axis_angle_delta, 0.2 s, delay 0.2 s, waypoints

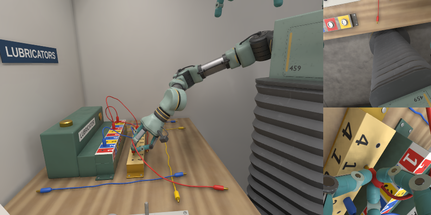R 596 -303 76, 63 -22 -74, 69 -26 67, 11, tips 0 -17 146, 12 0 144, -11 0 144. L 382 -23 518, 0 0 -100, 0 -100 0, 142, tips 0 82 147, 71 -41 147, -71 -41 147. Base. Camera 761 344 384, -39 -89 -23, -91 41 -3

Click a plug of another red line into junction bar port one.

right position: -0.1 0.0 -0.8; rotation: 0.84 0.44 0.33 0.1; gripper: 0.0; thumb: 0.0 0.2 -0.1; index: -1.9 -0.3 -1.0; middle: 1.8 -0.3 -1.0
left position: 0.0 0.0 0.0; rotation: -0.79 -0.49 0.36 0.1
base: 0.0 0.0 0.0
